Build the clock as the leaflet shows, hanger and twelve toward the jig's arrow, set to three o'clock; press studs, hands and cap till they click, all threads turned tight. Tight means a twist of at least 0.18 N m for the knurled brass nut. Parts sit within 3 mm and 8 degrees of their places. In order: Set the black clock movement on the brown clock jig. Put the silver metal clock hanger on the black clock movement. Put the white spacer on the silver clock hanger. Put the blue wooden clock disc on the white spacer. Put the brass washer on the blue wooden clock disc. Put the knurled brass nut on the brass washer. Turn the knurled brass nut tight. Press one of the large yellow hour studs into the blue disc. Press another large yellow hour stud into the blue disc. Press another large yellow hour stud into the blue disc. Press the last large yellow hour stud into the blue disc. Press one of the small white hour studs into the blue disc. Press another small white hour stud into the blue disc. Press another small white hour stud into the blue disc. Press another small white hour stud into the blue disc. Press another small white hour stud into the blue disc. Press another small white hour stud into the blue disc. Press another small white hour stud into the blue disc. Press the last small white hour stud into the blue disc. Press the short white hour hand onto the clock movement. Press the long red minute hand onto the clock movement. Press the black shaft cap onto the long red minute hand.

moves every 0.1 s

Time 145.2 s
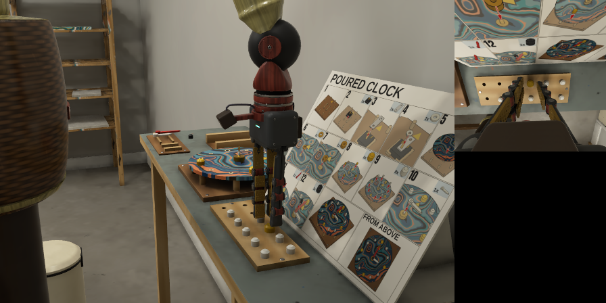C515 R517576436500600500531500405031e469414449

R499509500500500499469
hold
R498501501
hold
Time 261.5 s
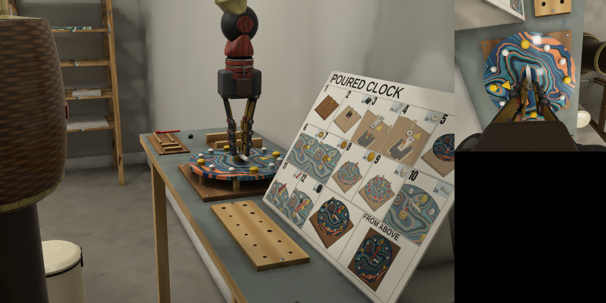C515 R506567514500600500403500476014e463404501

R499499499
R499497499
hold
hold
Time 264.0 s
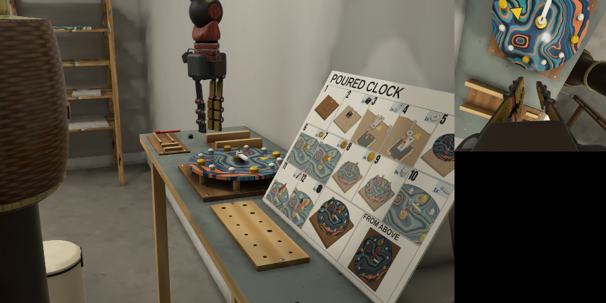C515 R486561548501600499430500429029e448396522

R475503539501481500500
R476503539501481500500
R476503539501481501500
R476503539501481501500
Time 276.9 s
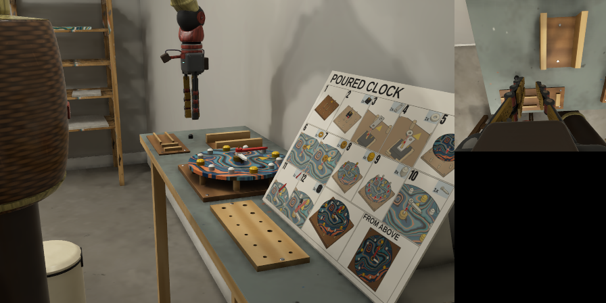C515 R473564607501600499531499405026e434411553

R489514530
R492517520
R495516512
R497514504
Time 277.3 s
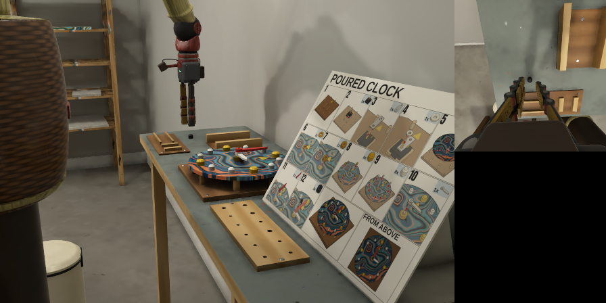C515 R470572615500600499531499405026e432420560

R499508500
hold
R500499499
hold
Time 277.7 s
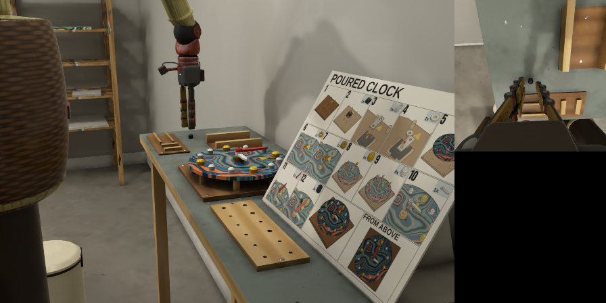C515 R470574615500600500531500405026e432422560

hold
R500507498
R501516498
R500518497
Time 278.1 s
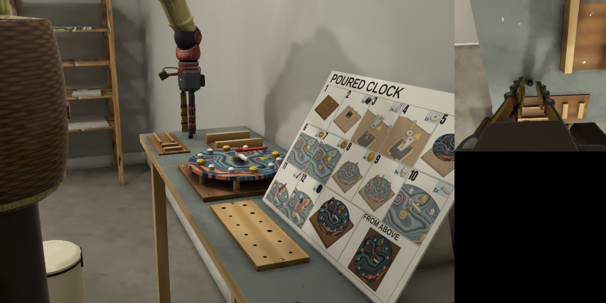C515 R470579615500600500531500405026e433426561

R500512500501500500474
R499505499
R499501498
hold
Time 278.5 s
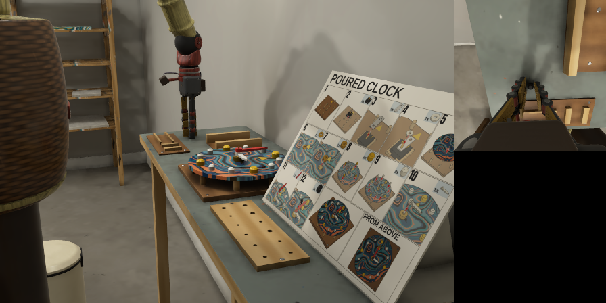C515 R470581615500600500531500405016e433429561

hold
hold
hold
hold
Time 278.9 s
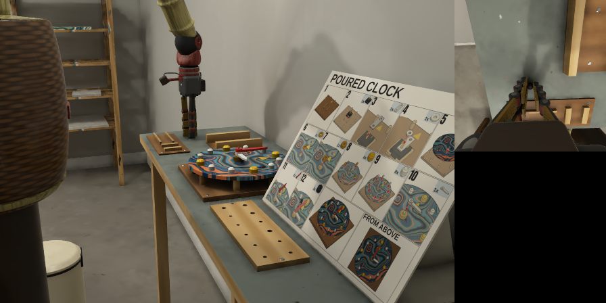C515 R470581615500600500531500405013e433429561

R499497498
R500490496
R502483492
R506479481
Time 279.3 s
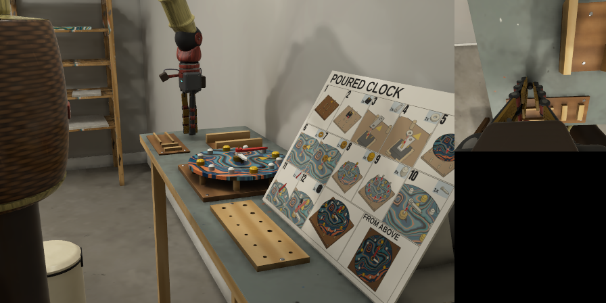C515 R471577613501600501531501405013e433425560

R510481468
R513484456
R516485451
R517486448
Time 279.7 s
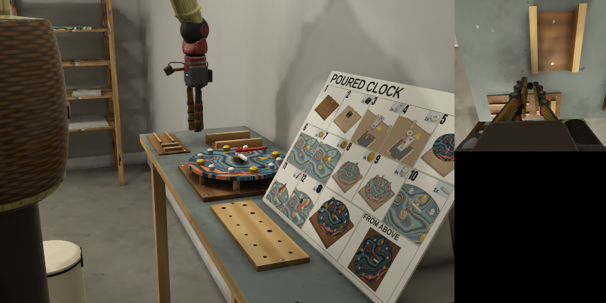C515 R477571595500600501531501405013e438415551

R517487448
R517488447
R517488447
R517488447
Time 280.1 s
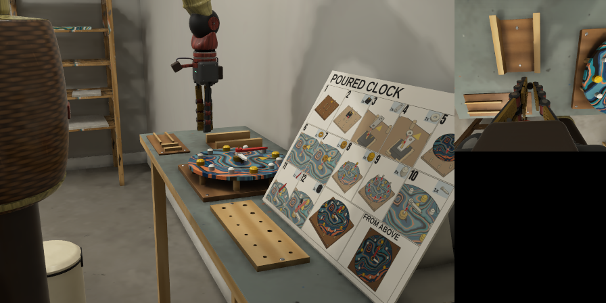C515 R485567574500600501531501405013e445407539

R517488447
R517488447
R517488447
R517488447
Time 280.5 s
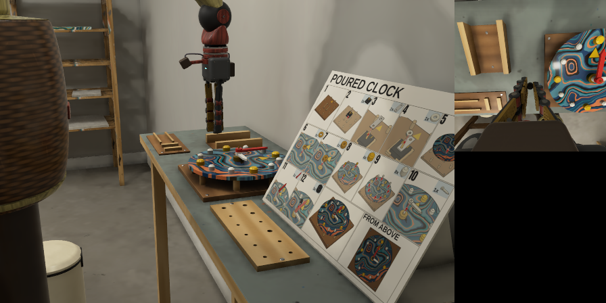C515 R493562552500600501531501405013e450401526

R517488447
R517488447
R517489448
R516490452
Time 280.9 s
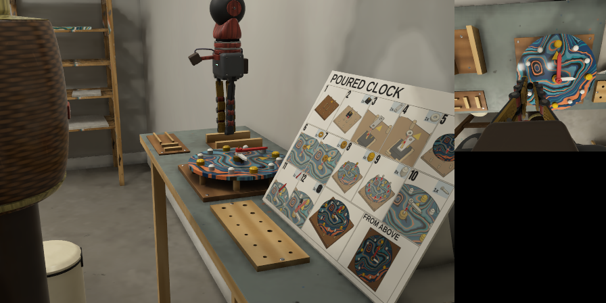C515 R500558530500600501531501405013e455397512

R515491456
R512494463
R510497470
R506501481
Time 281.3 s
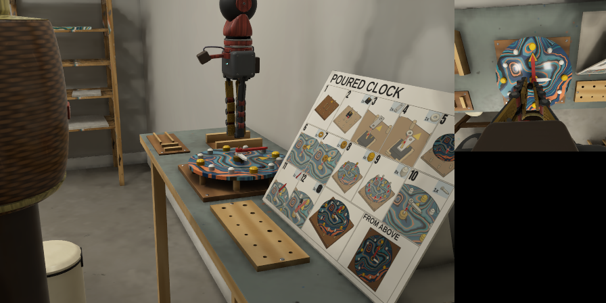C515 R506557516500600501531501405013e458395501

R503505489
hold
R499501499
hold
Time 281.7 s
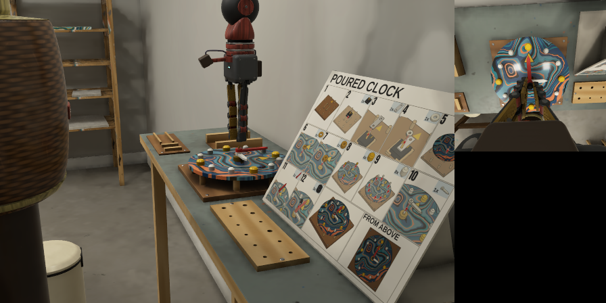C515 R506558514500600500531500405013e459396500

hold
hold
R498500499
R498502499
R498503499
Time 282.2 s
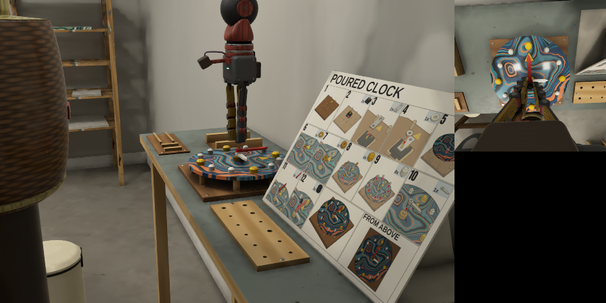C515 R506559514500600500531500405013e459397500

R499503500
R499502500
R499502499
R500503499
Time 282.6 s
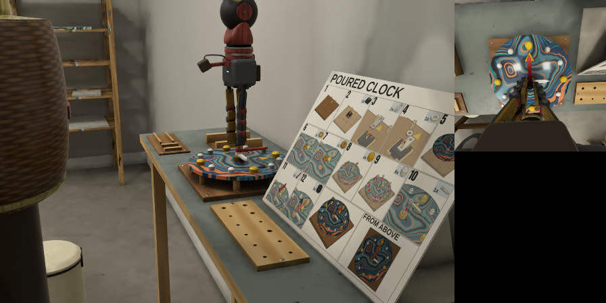C515 R506561515500600500531500405013e460398501

R500503499
R500503499
R499503499
hold
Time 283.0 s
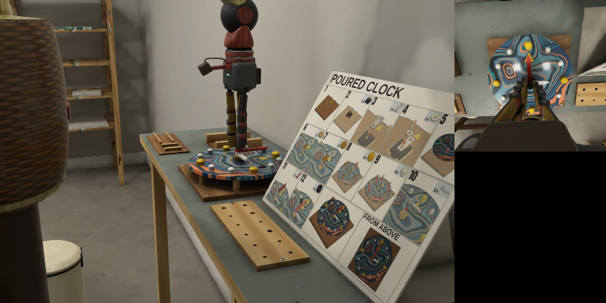C515 R506563515500600500531500405013e460400501

R499498499
hold
hold
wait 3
R499501499
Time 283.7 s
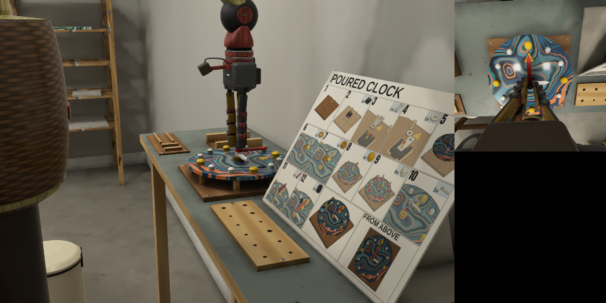C515 R506563515500600500531500405013e460400501

R498503499
R499506499
R499508499
R499509499
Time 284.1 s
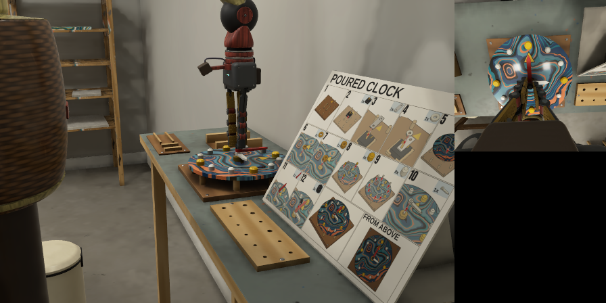C515 R506563515500600500531500405013e461400501

hold
R498505499
R498502499
R498500499
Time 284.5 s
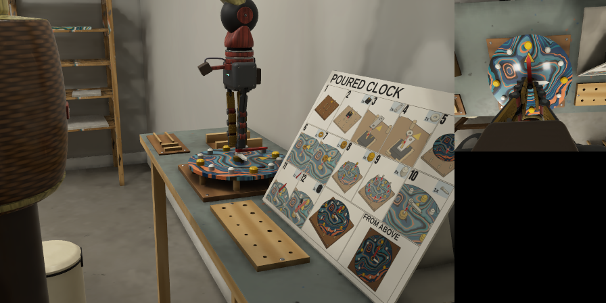C515 R506563515500600500531500405013e461400501

R498499499
hold
hold
R499501499
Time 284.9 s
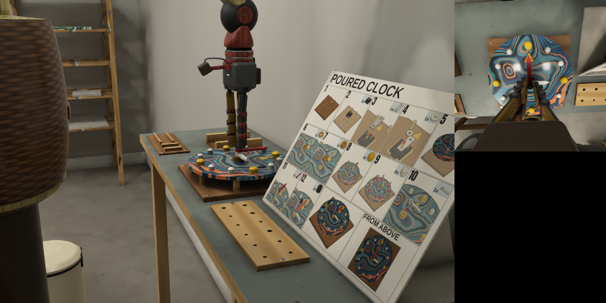C515 R506563515501600500531500405013e460400501

R499504499
R499507499
R499510499
R499511499
